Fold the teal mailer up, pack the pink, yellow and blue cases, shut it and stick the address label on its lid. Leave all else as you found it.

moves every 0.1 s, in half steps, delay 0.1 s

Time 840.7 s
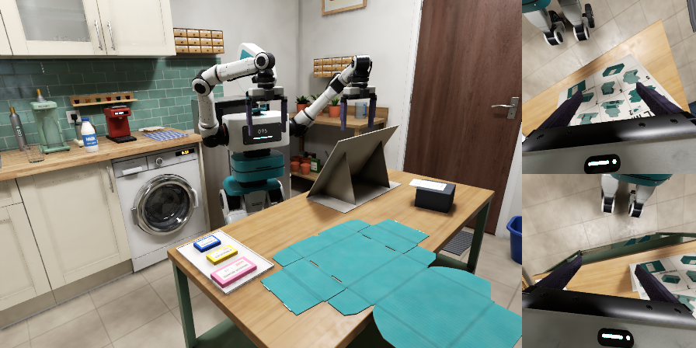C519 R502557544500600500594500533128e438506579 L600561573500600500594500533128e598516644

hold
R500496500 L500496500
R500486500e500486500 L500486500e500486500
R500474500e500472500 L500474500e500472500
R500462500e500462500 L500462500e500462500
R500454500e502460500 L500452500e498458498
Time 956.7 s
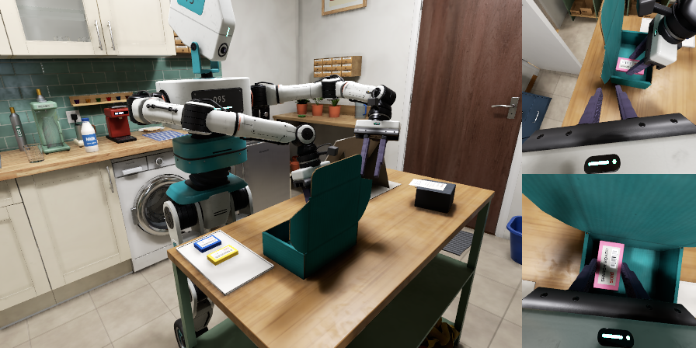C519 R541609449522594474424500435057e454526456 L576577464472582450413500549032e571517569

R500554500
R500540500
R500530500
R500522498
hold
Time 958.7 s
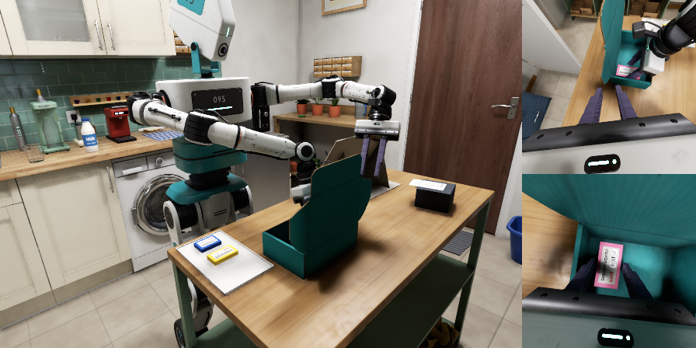C519 R541616449523594474424500435065e454531457 L576577464471582450413500549032e571517569

R488396502e485432477
R449428484e454442454
R409472463e421464431
R386496452e399476426
R384498452e395478436
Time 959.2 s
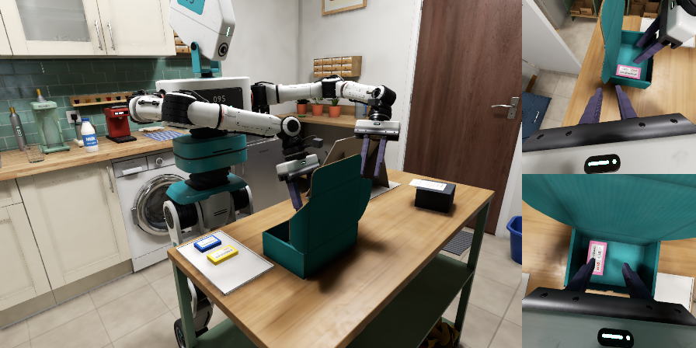C519 R528600444523594473424500435065e444520447 L576577464471582450413500549032e571517569

R384498454
R384498452500500502500
R384498452
R384500454
R387504464e391490486
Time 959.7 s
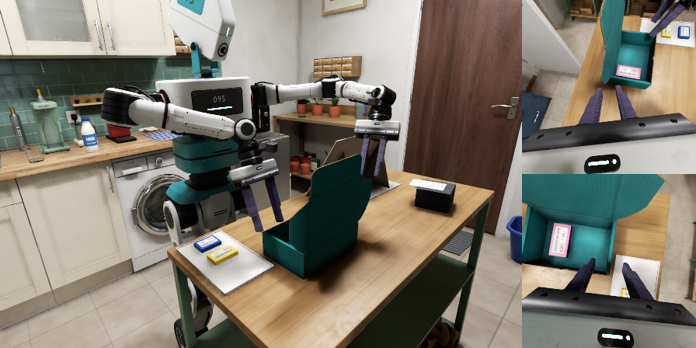C519 R494599430523594473424500435065e408515432 L576577464471582450413500549032e571517569

R389508478
R394524514
R402538546
R404544562
R412542559
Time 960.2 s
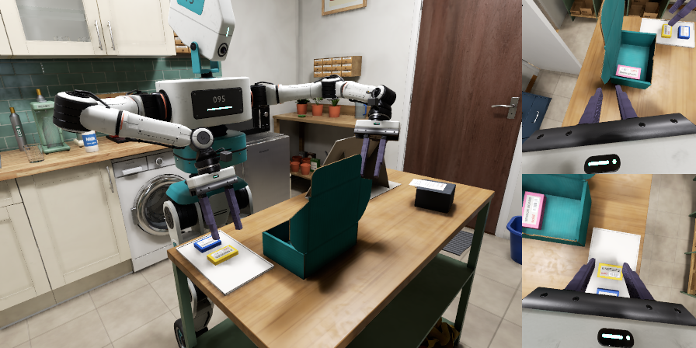C519 R466606436523594473424500435065e382518432 L576577464471582450413500549032e571517569

R445526538e466514507
R480510513e494496502
Re504494500
R502500500
R502500498500500500540
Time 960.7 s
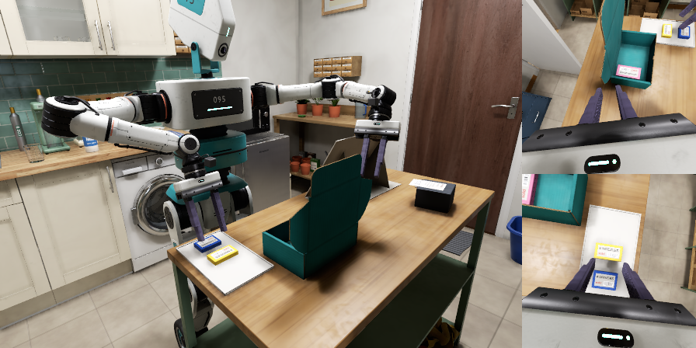C519 R458609441523594473424500435065e378519433 L577577464471582450413500549032e571517569

R508510492500500500540
R513520485502500502540
R515524483502500502537
R517524483
R517528483500502500500
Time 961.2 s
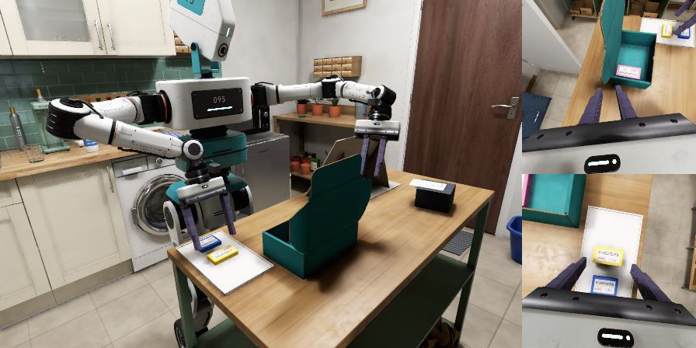C519 R461613438522594474424500435106e381521432 L576577464471582450413500549032e571517569

R515534483
R511532486
R506528492
R504516498
hold
